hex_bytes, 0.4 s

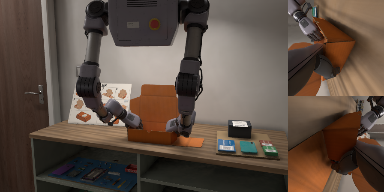R 175 477 1494, 32 64 70, -94 10 33, 0, tips 14 36 124, 21 48 125, 5 50 124, -11 49 122, -28 48 109. L -62 467 1557, 8 71 70, -95 -17 28, 15, tips 15 -39 122, 23 -71 125, 5 -68 125, -12 -63 121, -31 -63 109. Base. Camera 498, 0 17 99, 100 1 0

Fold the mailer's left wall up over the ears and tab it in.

800800800800800800FEC80080080080080080080080080080080080080080080083179681D88EB317B1EFF7E18BE84980D7518268007AC8178017E98048027F2800800800800
